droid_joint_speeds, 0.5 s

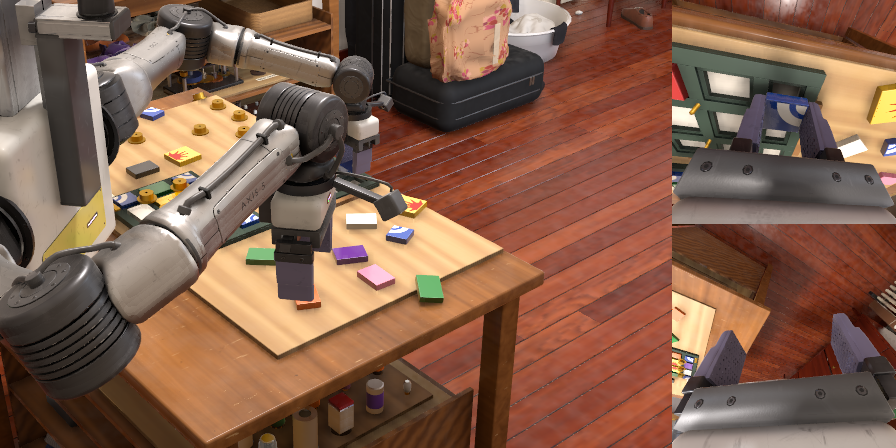R joints 113 45 -87 107 112 -104 65, 460 -203 359, 0 0 -100, 0 -100 0, 94. L joints 105 92 -120 89 90 -76 46, 368 660 59, 0 0 -100, 76 -65 -1, 39. Torso joints 229. Base. Camera 684 -1209 991, -16 86 -49, 98 18 -1

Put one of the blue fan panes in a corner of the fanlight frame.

[0.00, 0.00, 0.00, 0.00, 0.00, 0.00, 0.00, 0.00, -0.05, -0.03, -0.04, -0.02, 0.02, 0.09, 0.00, 0.69, 0.000, 0.000, 0.000, 0.000]
